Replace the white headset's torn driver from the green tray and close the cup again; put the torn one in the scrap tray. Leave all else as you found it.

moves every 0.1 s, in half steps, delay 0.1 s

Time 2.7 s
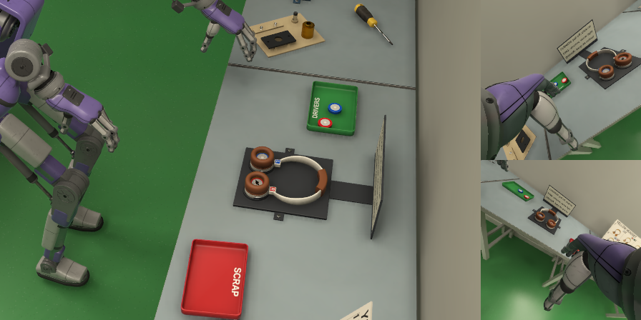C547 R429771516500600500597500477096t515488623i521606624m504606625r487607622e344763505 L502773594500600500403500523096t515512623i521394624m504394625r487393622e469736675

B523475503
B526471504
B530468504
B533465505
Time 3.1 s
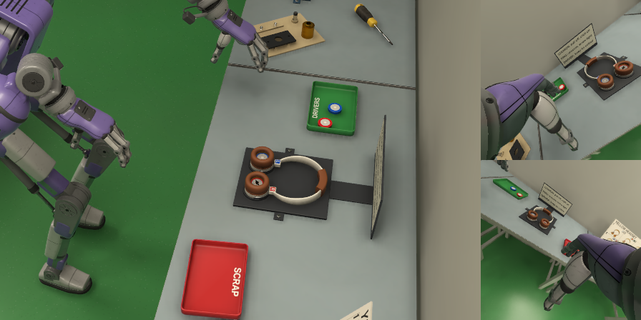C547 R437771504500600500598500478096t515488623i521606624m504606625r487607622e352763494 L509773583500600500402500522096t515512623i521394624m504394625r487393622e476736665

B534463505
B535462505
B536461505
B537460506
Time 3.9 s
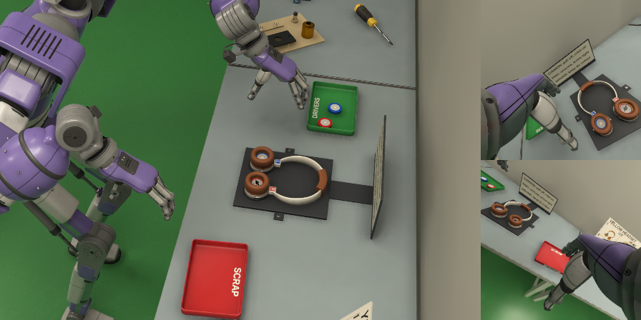C547 R465771467500600500598500482096t515488623i521606624m504606625r487607622e381763452 L534773548500600500402500518096t515512623i521394624m504394625r487393622e499736627

B533465505
B531467504
B529469504
B526472504
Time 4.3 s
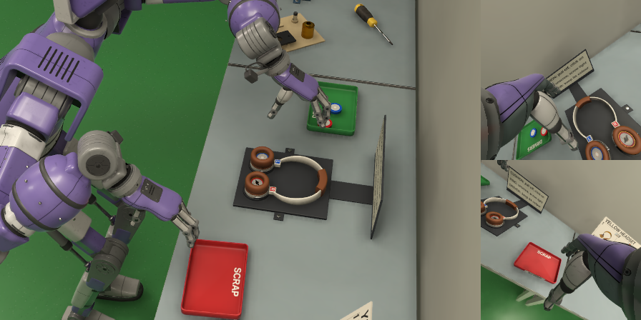C547 R475771453500600500598500483096t515488623i521606624m504606625r487607622e390763439 L544773535500600500402500517096t515512623i521394624m504394625r487393622e506736615

B523476504
B519480503
B515483502
B511487501
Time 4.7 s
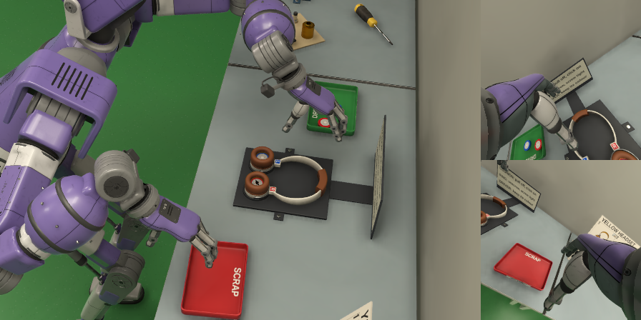C547 R483771443500600500599500484096t515488623i521606624m504606625r487607622e399763427 L551773525500600500401500516096t515512623i521394624m504394625r487393622e513736605

B507492501
hold
hold
hold
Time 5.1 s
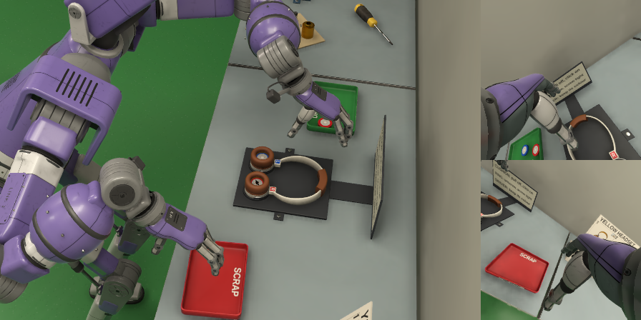C547 R485771440500600500599500484096t515488623i521606624m504606625r487607622e402763423 L553773522500600500401500516096t515512623i521394624m504394625r487393622e516736601

hold
hold
hold
hold
hold
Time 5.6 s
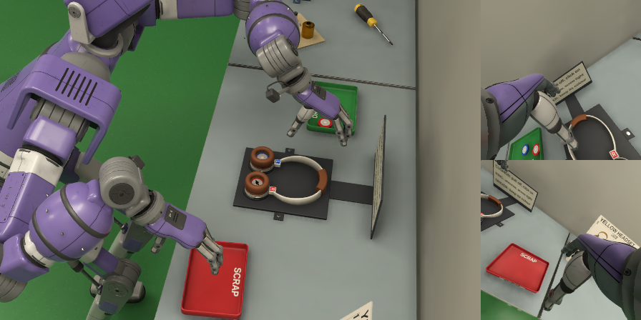C547 R485771440500600500599500484096t515488623i521606624m504606625r487607622e402763423 L553773523500600500401500516096t515512623i521394624m504394625r487393622e516736601

Lr500501500
Li501500500m501500500r500518501
Li502500500r501548490
Li502500500m502500500r502562461
Lr502544449
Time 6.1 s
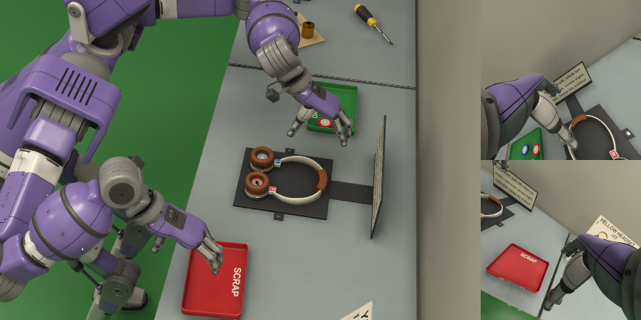C547 R485771440500600500599500484096t515488623i521606624m504606625r487607622e402763423 L553773522500600500401500516096t515512623i522395624m505394625r488429618e516736601

hold
Lr501502481
Lr500500492
hold
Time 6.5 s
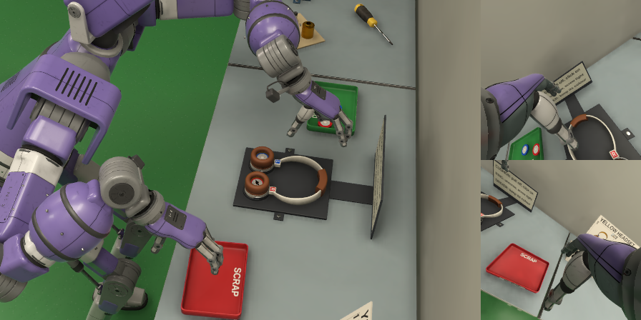C547 R485771440500600500599500484096t515488623i521606624m504606625r487607622e402763423 L553773522500600500401500516096t515512623i523394624m506394625r490460568e516736601

Rr500499500 Lr500500498
Ri501500500m501500500r500482501
Ri502500500r501452490
Ri502500500m502500500r502438461
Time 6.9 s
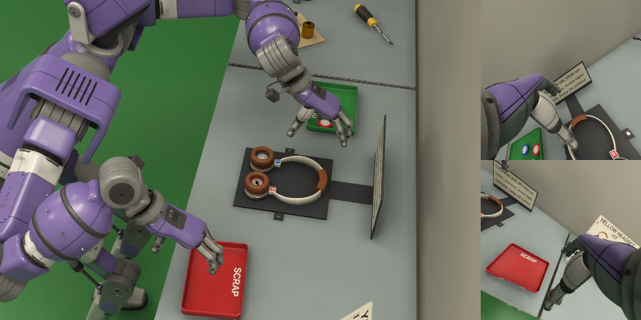C547 R485771440500600500599500484096t515488623i522605624m504606625r488595623e402763423 L553773522500600500401500516096t515512623i523394624m506394625r490460566e516736601

Rr502457449
Rr502483462
Rr501498481
Rr500500492
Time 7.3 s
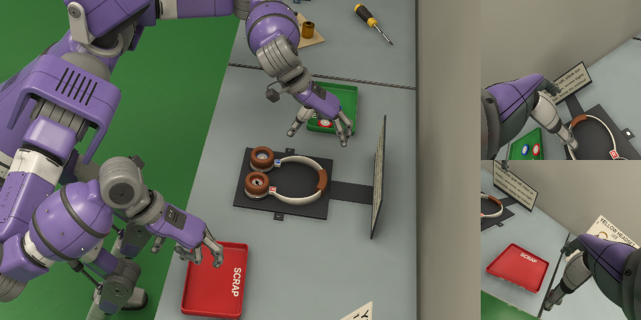C547 R485771440500600500599500484096t515488623i523606624m506606625r490541573e402763423 L553773522500600500401500516096t515512623i523394624m506394625r490460566e516736601

R501500501t500502501i500495501m500498500r500500495 Lt500498501i501505501m500502500
R509504511500498500500t500507501i500489501m500492500 L493504504500510500500t500493501i501511501m500508500
R516510523500496500500t500511501i501486501m500488500 L488508510500522500500t500489501i500514501m500512500
R528516543500494500500t500513501i501490500m500488500 L479516519500536500500t500487501i500512500m500512500
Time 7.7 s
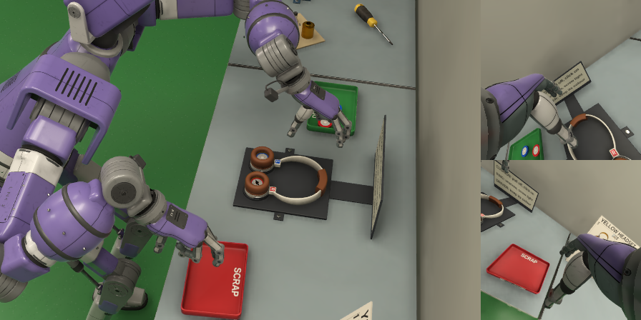C547 R486772441500600500599500485091t515493624i523597626m506601625r490540566e402763423 L552773523500600500402500521092t515507624i524403626m506399625r490460566e516736602

R538520559500492500500t500505500i500496500m500495500 L474520522500548500500t500488500i500511500m500512500
R547528576500490500500t500505500i500498500m500495500 L464528530500562500500t500488500i500511500m500512500
R551530586501488499500t500507500i500497500r500500499 L459530533500570500500t500488500i500505500m500512500e470520579
R554532594501488499500t500502500i500499500m500499500r500499500 L455534537499576501500t500495500i500505500m500505500e466518578
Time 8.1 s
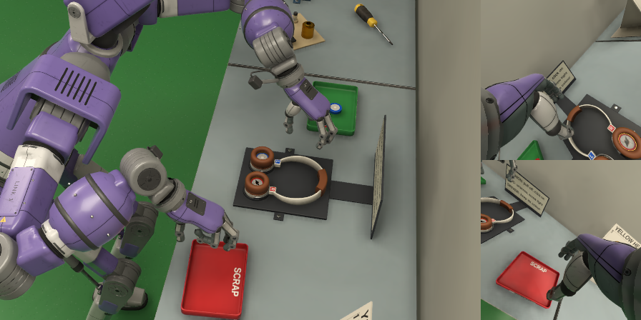C547 R495776454499600500600501491073t515502624i524590626m506592625r490540566e408753418 L546778528501600500416500555061t515492624i524418626m506415625r490460566e513740613

R553532596501488499500t500506500i500498500m500497500r500500499 L455534537499580501500t500496500i500503500m500505500
R548536602500488500500t500499500i500501500m500499500r500500501e629332519 L453536538500582503500t500497500i500503500
R542534607501486499500e642372542 L455534537501580501500t500493499i500503499m500504499r500500499
R539534608501486499500e645418556 L459530535500574500500t499500500i500501500m500501500r501500500
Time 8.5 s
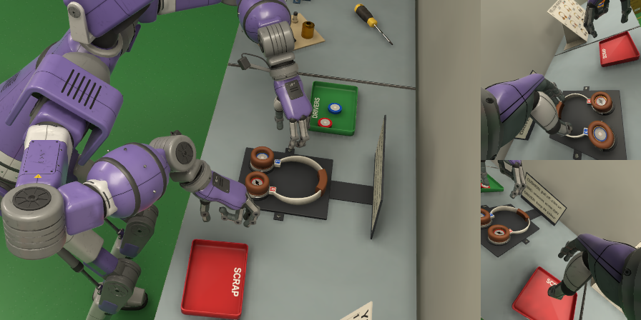C547 R505783474499600499600501499067t515506625i524588626m506589625r490540566e429720417 L537785536500600500458500591050t515486624i524421626m506421625r490460566e506744627

R539534608501486499500 L462528533499570501500t499500500r500500501
R539532608503488500500t500499500 L467524527499560501500t500501500r500500501
R539532610503486500500 L470522524500552500500
R536530602501486499500e606524563 L475520521501536501500
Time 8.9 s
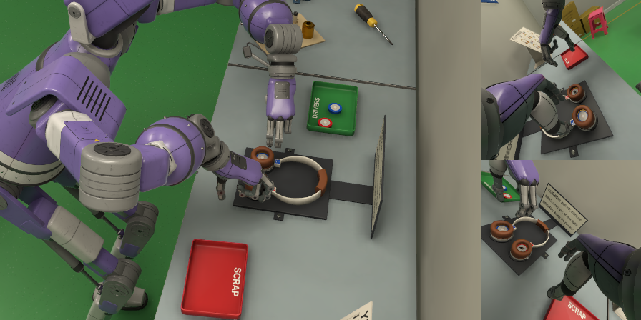C547 R513790495499600499600501508070t515505625i524589626m506589625r490540567e458707430 L529790542500600500503500600048t515485624i524422626m506422625r490460567e502747633

R530528594501488499500e587556545 L478516518501520501500
R527524583501490499500e571570536 L485510510
R522520570501492499500e555566532 L493504504
R518516555e541556527
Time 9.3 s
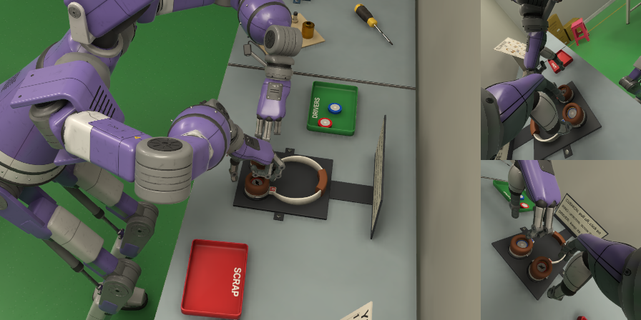C547 R520796515499600499599501517070t515504625i524589626m506589625r490540567e480718443 L525793545500600500516500599048t515484624i524422626m506422625r490460567e500749634

R514512543501498499500e530552520
R508506524e516536509
R503502508e504514501
hold
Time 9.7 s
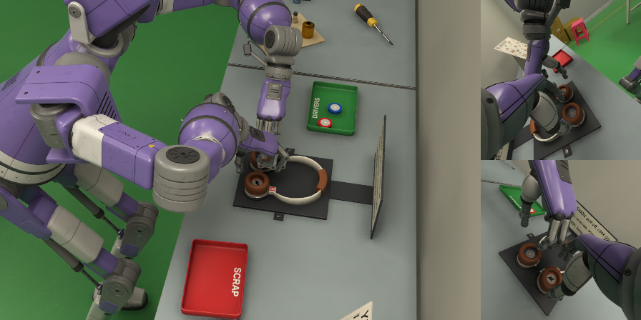C547 R521797521500600500598500518070t515504625i524589626m506589625r490540567e484725446 L525793545500600500516500599048t515484624i524422626m506422625r490460567e500749634

hold
hold
R500504497 L500504500
R500510497 L500510497
R498512496 L498512496
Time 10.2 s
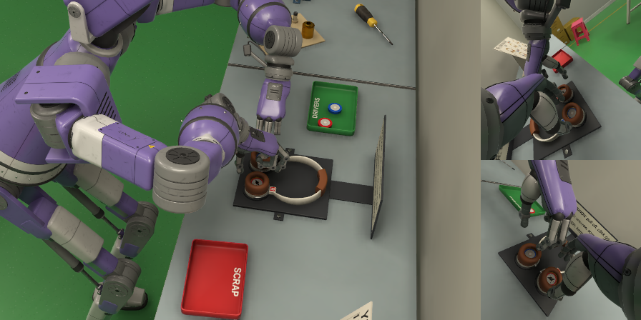C547 R522798521500600500598500518070t515504625i524589626m506589625r490540567e484725446 L525794545500600500516500599048t515484624i524422626m506422625r490460567e500750634

R498512496 L498512496
R500512497 L500512497
R500512497 L500512497
R500512497 L500512497
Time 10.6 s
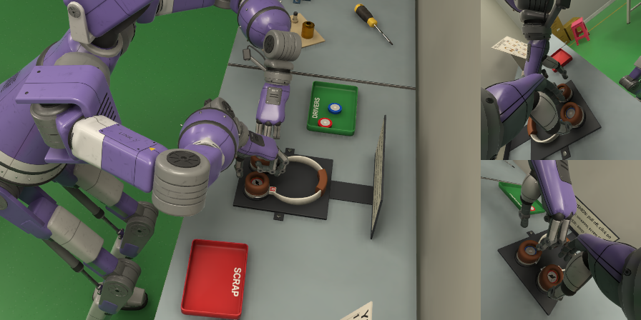C547 R521801520500600500598500518070t515504625i524589626m506589625r490540567e484727445 L525796544500600500516500599048t515484624i524422626m506422625r490460567e501751634

R500512497 L500512497
R500512497 L499512499
R500512500 L500512500
R500512500 L500512500
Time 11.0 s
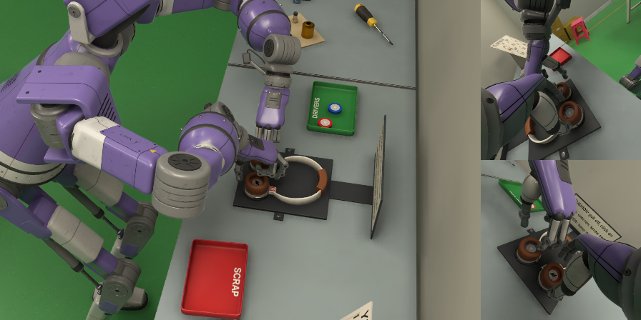C547 R521803520500600500598500518070t515504625i524589626m506589625r490540567e484728445 L525799544500600500516500599048t515484624i524422626m506422625r490460567e501752633

R500512500 L500510500
R500512500 L500510500
R500510500 L500512500
R500510500 L500512500
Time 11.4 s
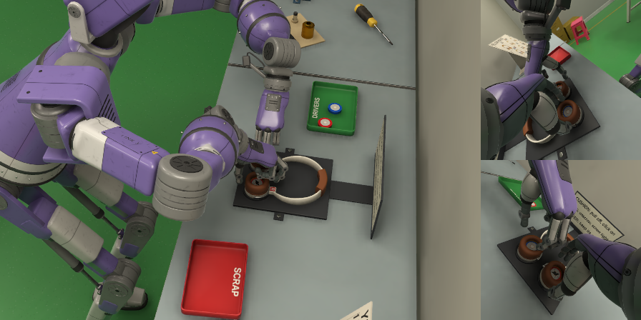C547 R521805520500600500598500518070t515504625i524589626m506589625r490540567e484729445 L525801544500600500516500599048t515484624i524422626m506422625r490460567e500753633

R500512500 L500512500
R500512500 L500512500
R500512500 L500512500
R500512500 L500512500
